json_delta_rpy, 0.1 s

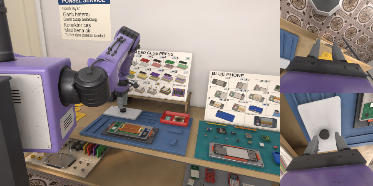R 602 -277 76, -1 1 -100, -95 30 1, 56. L 328 73 141, 0 0 -100, 0 100 0, 40. Camera -515 -399 527, 95 2 -32, 2 -100 1

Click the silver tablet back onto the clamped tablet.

{"right": {"position": {"x": 0.9, "y": 0.5, "z": -4.2}}}
